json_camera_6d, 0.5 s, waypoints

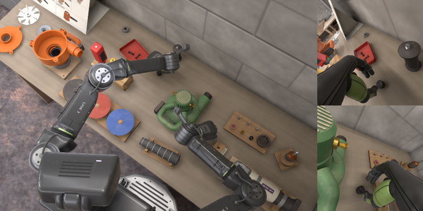R 187 116 1333, 1 35 94, 91 -40 13, 25, tips 15 29 123, 23 70 125, 6 69 124, -10 40 65, -21 39 59. L 2 -177 1451, 7 37 93, 67 67 -32, 27, tips 16 -28 123, 23 -70 125, 6 -70 125, -10 -40 65, -21 -39 59. Base. Camera 1363, -5 -35 -93
{"right": {"position": [0.187, 0.116, 1.333], "rotation": [-0.421, -0.849, 0.320, 0.907, -0.399, 0.134], "gripper": 0.025, "thumb": [0.015, 0.029, 0.123], "index": [0.023, 0.070, 0.125], "middle": [0.006, 0.069, 0.124], "ring": [-0.010, 0.040, 0.065], "little": [-0.021, 0.039, 0.059]}, "left": {"position": [0.002, -0.177, 1.451], "rotation": [0.743, -0.639, 0.201, 0.666, 0.673, -0.321], "gripper": 0.027, "thumb": [0.016, -0.028, 0.123], "index": [0.023, -0.070, 0.125], "middle": [0.006, -0.070, 0.125], "ring": [-0.010, -0.040, 0.065], "little": [-0.021, -0.039, 0.059]}, "base": [0.000, 0.000, 0.000]}

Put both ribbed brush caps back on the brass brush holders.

{"right": {"position": [0.187, 0.117, 1.337], "rotation": [-0.434, -0.834, 0.342, 0.900, -0.422, 0.112], "gripper": 0.036, "thumb": [0.015, 0.022, 0.124], "index": [0.023, 0.072, 0.125], "middle": [0.006, 0.072, 0.125], "ring": [-0.010, 0.040, 0.066], "little": [-0.021, 0.039, 0.059]}, "left": {"position": [0.003, -0.175, 1.457], "rotation": [0.741, -0.640, 0.205, 0.670, 0.684, -0.288], "gripper": 0.035, "thumb": [0.015, -0.021, 0.124], "index": [0.024, -0.071, 0.125], "middle": [0.006, -0.072, 0.126], "ring": [-0.010, -0.040, 0.066], "little": [-0.022, -0.039, 0.060]}, "base": [0.000, 0.000, 0.000]}
